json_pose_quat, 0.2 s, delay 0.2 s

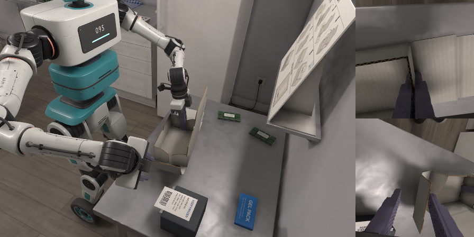R 505 -284 125, -6 56 -82, -14 81 57, 51. L 489 68 17, 18 2 -98, -12 99 0, 2. Base. Camera 770 -697 741, -29 71 -64, 91 42 5
{"right": {"position": [0.505, -0.284, 0.125], "rotation": [0.007, 0.077, -0.952, -0.296], "gripper": 0.051}, "left": {"position": [0.489, 0.068, 0.017], "rotation": [0.093, -0.062, 0.994, 0.005], "gripper": 0.002}, "base": [0.000, 0.000, 0.000]}

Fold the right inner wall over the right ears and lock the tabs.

{"right": {"position": [0.502, -0.260, 0.059], "rotation": [0.013, 0.070, -0.885, -0.460]}, "left": {"position": [0.489, 0.070, 0.001], "rotation": [0.086, -0.063, 0.994, 0.006], "gripper": 0.000}}
